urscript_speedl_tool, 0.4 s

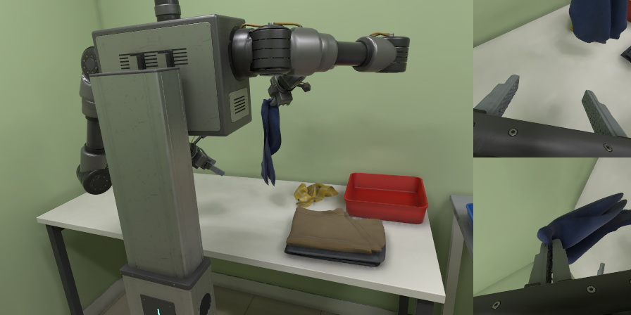R 129 187 1297, -26 54 80, 16 84 -52, 4. L -117 436 1280, 64 64 41, 38 19 -90, 90. Base. Camera 636, -2 30 95, 100 8 0

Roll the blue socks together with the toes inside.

speedl(in_tool([-0.003, -0.027, 0.021, 0.02, 0.02, 0.00]), a=5) # right
rq_move(251) # right
speedl(in_tool([0.049, 0.028, -0.009, -0.19, 0.35, 0.60]), a=5) # left
rq_move(46) # left
set_base([0.000, 0.000, 0.000])
